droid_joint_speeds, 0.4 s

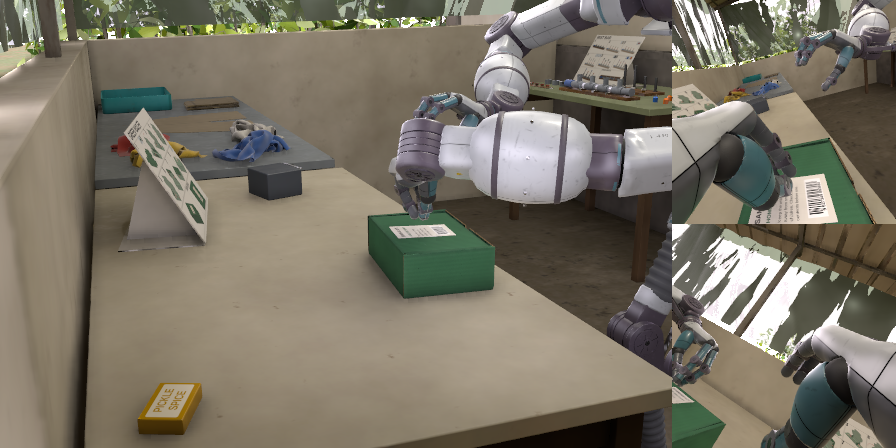R joints 33 78 -55 136 118 47 -63, 557 -233 996, 78 25 -57, 55 17 82, 80, tips 21 7 153, 30 108 155, 6 108 154. L joints 72 29 -57 75 113 -74 -54, 700 7 909, -33 -33 -88, -8 94 -32, 0, tips 19 -50 151, 31 -65 155, 6 -63 154. Torso joints 502. Base. Camera 1290 1265 1285, -30 -91 -28, -95 32 -3

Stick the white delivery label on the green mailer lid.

[-0.01, 0.00, 0.00, -0.01, -0.01, 0.00, 0.01, 0.33, 0.000, 0.000, 0.000, 0.000, 0.000, 0.000, 0.000, 0.000, 0.000, -0.15, 0.18, -0.01, 0.37, -0.03, 0.14, 0.12, 1.00, 0.005, -0.046, -0.018, -0.001, 0.029, -0.014, 0.000, 0.014, -0.009, 0.001, 0.000, 0.000, 0.000]
